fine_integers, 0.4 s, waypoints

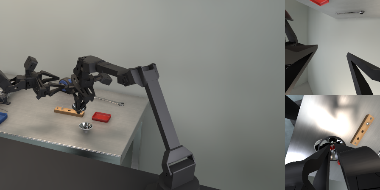R 388 -9 103, 10 15 -98, 70 69 18, 10. L 453 105 158, 71 -70 -6, 71 70 9, 66. Camera -973 -595 891, 87 22 -44, 28 -96 8
38829,-939,10290,11834,28568,2789,981,45317,10523,15754,6965,15046,-5323,6550

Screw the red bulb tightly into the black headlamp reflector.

39738,4959,7622,10797,28721,4143,481,46156,13718,16077,6612,15533,-4785,6549
